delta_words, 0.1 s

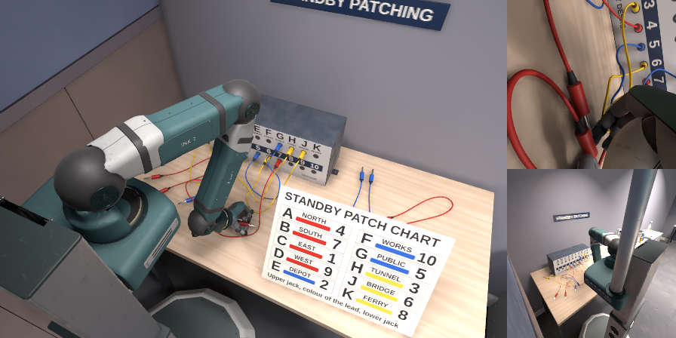R -55 964 583, 52 85 -9, 24 -4 97, 6, tips 17 28 106, 19 56 108, 6 43 74. Base. Camera 963, -3 76 65, 100 5 0

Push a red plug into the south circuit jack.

R left 1 down 3 near 2 tipaway 0 close 6t501506498i501496497m500500497
